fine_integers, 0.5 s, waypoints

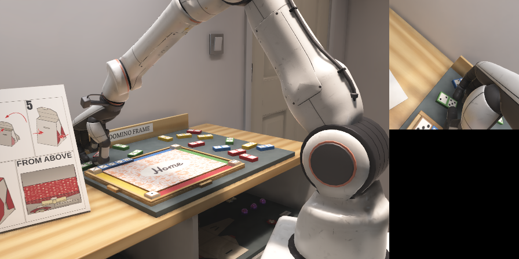R 730 -174 21, 0 0 -100, 97 -24 0, 8, tips 24 44 155, 25 85 157, 9 62 104, -14 57 93, -30 56 84. Base. Camera 50 648 372, 39 -89 -24, -92 -40 -2
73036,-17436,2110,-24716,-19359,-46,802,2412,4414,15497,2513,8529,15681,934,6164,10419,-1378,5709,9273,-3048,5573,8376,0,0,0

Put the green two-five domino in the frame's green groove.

72217,-18035,5186,-25346,-18680,-61,0,2547,5098,15245,2627,7923,15430,942,6171,9532,-1369,5809,8460,-2896,5777,7683,0,-3,0
